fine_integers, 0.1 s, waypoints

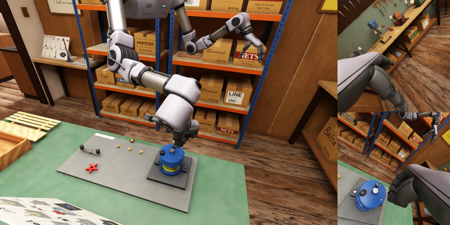R 480 -387 196, 0 4 -100, -12 99 4, 11, tips 15 32 125, 21 58 125, 5 58 125, -12 43 56, -28 40 51. L 531 326 354, 0 0 -100, -100 0 0, 96, tips 15 12 123, 26 -105 124, 5 -106 125, -16 -106 122, -40 -102 103. Base. Camera 679 -793 612, -45 71 -55, 83 55 4
47950,-38701,19637,1897,-31327,-648,1072,1477,3212,12457,2139,5776,12509,500,5792,12467,-1179,4299,5555,-2777,4025,5074,53054,32569,35400,22219,-22209,15,9600,1501,1197,12309,2592,-10542,12444,500,-10619,12530,-1611,-10633,12168,-3972,-10202,10319,0,0,0

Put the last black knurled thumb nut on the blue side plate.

47950,-38701,19337,1802,-31314,-654,24,1577,4612,12057,2039,5076,12209,500,5192,12167,-1157,4217,5614,-2755,4032,5067,53076,32571,35474,22223,-22207,17,9600,1500,1195,12310,2592,-10540,12445,500,-10616,12531,-1611,-10633,12168,-3972,-10201,10319,34,-3,0
